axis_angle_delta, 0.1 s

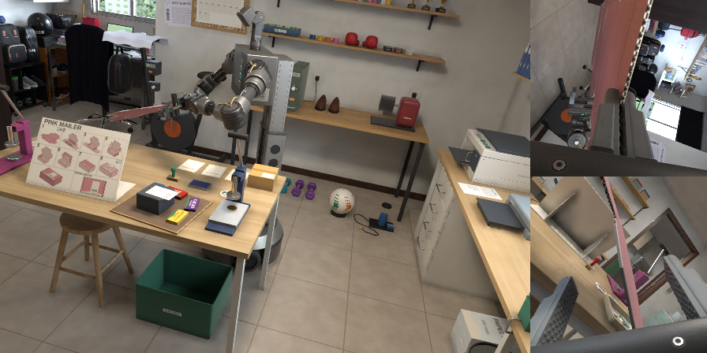R 565 -223 134, 44 86 25, 29 -40 87, 80. L 521 143 289, 57 -76 -30, 18 -24 95, 2. Base. Camera 586 2276 914, -27 -87 -42, -96 23 13

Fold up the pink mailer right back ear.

right position: 2.8 -2.9 0.5; rotation: -0.88 0.35 -0.32 3.2
left position: 2.5 -4.9 -1.2; rotation: -0.26 -0.23 0.94 3.2; gripper: 0.0
base: 0.0 0.0 0.0
